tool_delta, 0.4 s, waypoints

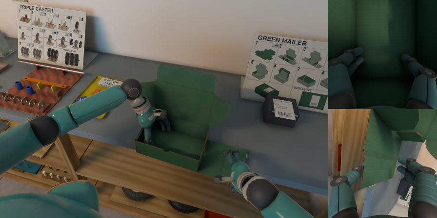R 236 657 414, -3 68 74, -10 -73 67, 70, tips 0 -44 145, 12 42 147, -12 43 146. L 1 669 553, 42 90 -14, -40 5 -92, 88, tips 0 53 146, 12 -52 147, -12 -52 147. Base. Camera 1551, 1 68 73, 100 -2 0

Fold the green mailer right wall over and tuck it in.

R504559465501497500499t500501500i500500500m500500500 L492502513501499500506t500503501i500499500m500495499 B500500500
